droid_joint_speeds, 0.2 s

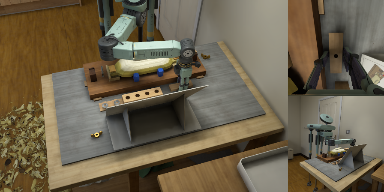R joints 40 98 -83 114 -80 93 -15, 648 136 32, 0 0 -100, 100 -1 0, 44. Torso joints 578. Base. Camera 1520 -328 1120, -60 18 -78, 28 96 1

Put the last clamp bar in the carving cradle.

[0.00, 0.00, -0.01, 0.00, 0.00, 0.00, 0.00, 0.78, 0.000, 0.000, 0.000, 0.00]
